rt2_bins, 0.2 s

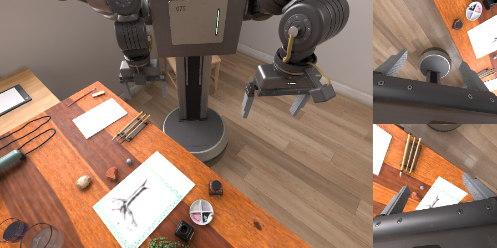R 414 -194 991, 0 0 -100, 0 100 0, 110. L 600 136 1089, 0 0 -100, 0 -100 0, 110. Camera 904 -72 1444, -61 1 -79, 5 100 -2

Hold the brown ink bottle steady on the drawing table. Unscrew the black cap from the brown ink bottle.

0 128 128 128 128 128 128 0 128 128 128 128 128 128 0
